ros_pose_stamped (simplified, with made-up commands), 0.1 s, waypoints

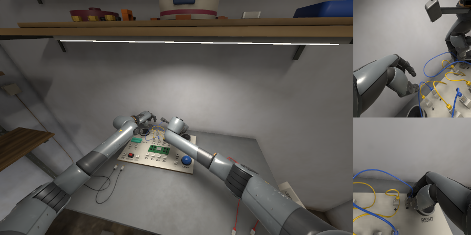R 723 -7 915, 20 22 -96, 78 -62 2, 0, tips 17 38 123, 24 54 126, 6 48 123, -14 42 56. L 750 163 982, 44 -25 -86, -75 43 -50, 11, tips 17 -27 124, 25 -66 125, 6 -44 75, -13 -40 67. Base. Head 0 36. Camera 136 0 1471, 81 0 -59, 0 -100 0
right_pose: {position: {x: 0.7231, y: -0.0073, z: 0.9148}, orientation: {x: -0.890, y: -0.432, z: -0.136, w: 0.055}}
right_gripper: {position: 0.0000}
right_thumb: {thumb_x: 0.0171, thumb_y: 0.0385, thumb_z: 0.1229}
right_index: {index_x: 0.0241, index_y: 0.0542, index_z: 0.1258}
right_middle: {middle_x: 0.0056, middle_y: 0.0485, middle_z: 0.1231}
right_ring: {ring_x: -0.0135, ring_y: 0.0423, ring_z: 0.0561}
left_pose: {position: {x: 0.7502, y: 0.1635, z: 0.9823}, orientation: {x: -0.483, y: 0.836, z: -0.224, w: 0.133}}
left_gripper: {position: 0.0109}
left_thumb: {thumb_x: 0.0171, thumb_y: -0.0274, thumb_z: 0.1235}
left_index: {index_x: 0.0252, index_y: -0.0657, index_z: 0.1249}
left_middle: {middle_x: 0.0056, middle_y: -0.0439, middle_z: 0.0751}
left_ring: {ring_x: -0.0131, ring_y: -0.0400, ring_z: 0.0669}
base: {forward: 0.0000, left: 0.0000, turn_left: 0.000}
head: {pan: 0.002, tilt: 0.629}

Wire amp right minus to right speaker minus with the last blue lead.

right_pose: {position: {x: 0.7231, y: -0.0073, z: 0.8988}, orientation: {x: -0.891, y: -0.431, z: -0.133, w: 0.056}}
right_thumb: {thumb_x: 0.0236, thumb_y: 0.0616, thumb_z: 0.1127}
right_index: {index_x: 0.0221, index_y: 0.0292, index_z: 0.1135}
right_middle: {middle_x: 0.0056, middle_y: 0.0488, middle_z: 0.1234}
right_ring: {ring_x: -0.0134, ring_y: 0.0424, ring_z: 0.0561}
left_pose: {position: {x: 0.7515, y: 0.1638, z: 0.9812}, orientation: {x: -0.483, y: 0.836, z: -0.224, w: 0.132}}
left_gripper: {position: 0.0114}
left_thumb: {thumb_x: 0.0172, thumb_y: -0.0271, thumb_z: 0.1235}
left_index: {index_x: 0.0250, index_y: -0.0658, index_z: 0.1244}
left_middle: {middle_x: 0.0056, middle_y: -0.0436, middle_z: 0.0755}
left_ring: {ring_x: -0.0132, ring_y: -0.0400, ring_z: 0.0670}
head: {pan: 0.008, tilt: 0.635}
